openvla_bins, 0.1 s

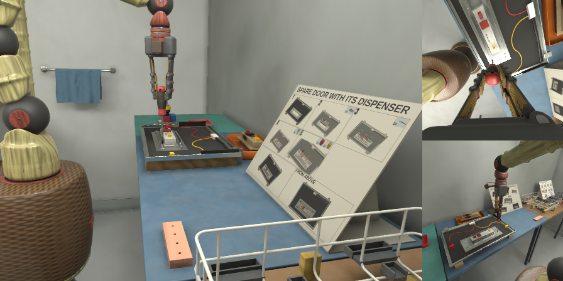R -163 -157 1038, -2 97 25, 99 5 -13, 30. Camera 301, 2 -97 -25

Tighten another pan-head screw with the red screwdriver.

128 128 128 129 85 117 0
